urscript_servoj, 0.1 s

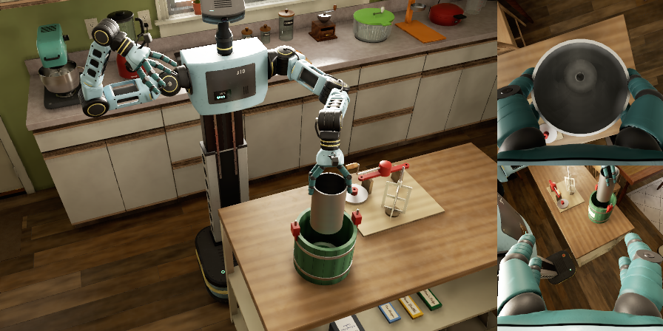R joints 24 83 47 120 -37 102 -92, 259 -264 648, 33 67 -67, 89 -46 -2, 112, tips 19 -66 131, 19 66 131, -19 66 131, -19 -66 131. L joints 81 25 -64 66 -115 84 -72, 667 151 367, 37 -11 -92, -30 -95 0, 107, tips 19 63 131, 19 -60 131, -19 -57 132, -19 58 131. Torso joints 896. Base. Camera 1576 -402 1338, -73 23 -64, 32 95 -3
servoj([0.4129, 1.4546, 0.8165, 2.0859, -0.6470, 1.7825, -1.6060]) # right
rq_move(0) # right
set_thumb([0.019, -0.066, 0.131]) # right
set_index([0.019, 0.066, 0.131]) # right
set_middle([-0.019, 0.066, 0.131]) # right
set_ring([-0.019, -0.066, 0.131]) # right
servoj([1.4100, 0.4389, -1.1172, 1.1478, -2.0030, 1.4700, -1.2589]) # left
rq_move(11) # left
set_thumb([0.019, 0.063, 0.131]) # left
set_index([0.019, -0.060, 0.131]) # left
set_middle([-0.019, -0.057, 0.132]) # left
set_ring([-0.019, 0.058, 0.131]) # left
set_torso([0.896])
set_base([0.000, 0.000, 0.0000])

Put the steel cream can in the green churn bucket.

servoj([0.4131, 1.4536, 0.8170, 2.0861, -0.6471, 1.7833, -1.6056]) # right
servoj([1.3649, 0.4352, -1.1383, 1.1367, -2.0207, 1.4211, -1.2606]) # left
rq_move(44) # left
set_thumb([0.019, 0.039, 0.135]) # left
set_index([0.019, -0.014, 0.131]) # left
set_middle([-0.019, -0.014, 0.131]) # left
set_ring([-0.018, 0.016, 0.131]) # left
